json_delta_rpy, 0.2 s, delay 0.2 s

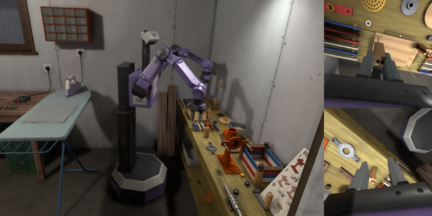R 466 -316 160, 0 0 -100, -91 42 0, 44. L 522 250 219, 0 0 -100, 30 -96 0, 26. Base. Camera 436 -1617 760, -14 92 -38, 99 17 4

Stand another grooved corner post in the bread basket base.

{"left": {"rotation": {"roll": 0.0, "pitch": 0.0, "yaw": -0.2}, "grip": 0.00}}
